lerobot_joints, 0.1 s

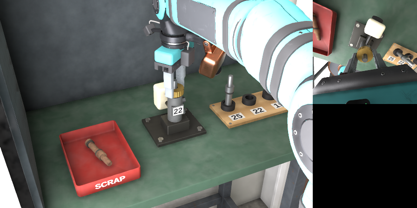R joints -8 2 98 0 80 139, 672 86 954, 0 0 -100, 76 -65 0, 44. Camera -114 244 1453, 82 -11 -56, -16 -99 -3
{"j1.pos": -8.0, "j2.pos": 2.1, "j3.pos": 98.0, "j4.pos": 0.1, "j5.pos": 79.8, "j6.pos": 138.7, "grip.pos": 40}

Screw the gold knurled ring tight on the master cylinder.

{"j1.pos": -8.0, "j2.pos": 2.1, "j3.pos": 98.1, "j4.pos": 0.2, "j5.pos": 79.8, "j6.pos": 166.2, "grip.pos": 31}
